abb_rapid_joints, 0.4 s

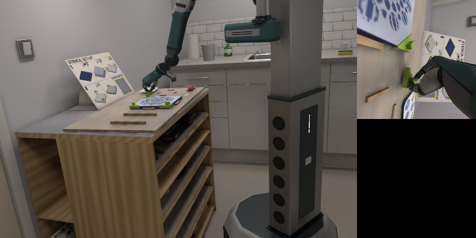R joints -28 73 89 -35 -58, 646 291 901, 64 -24 -73, 33 94 -2, 0, tips 15 35 124, 16 58 125, 7 43 71. Torso joints 842. Base. Camera -869 1216 1227, 77 -57 -28, -61 -79 -9
MoveAbsJ [-28.2,72.7,88.5,-34.6,-58.0], vmax, fine, tool0;
g_MoveTo 0.4;
Set_thumb [14.9,35.0,124.2];
Set_index [15.9,57.6,125.0];
Set_middle [6.6,43.4,71.3];
Set_torso [841.5];
Set_base [0.0,0.0,0.0];

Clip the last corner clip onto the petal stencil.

MoveAbsJ [-30.0,63.9,105.5,-42.8,-57.9], vmax, fine, tool0;
g_MoveTo 0.0;
Set_thumb [15.7,42.6,122.0];
Set_index [16.9,51.6,123.0];
Set_middle [6.3,43.5,67.6];
Set_base [-0.1,0.0,0.0];
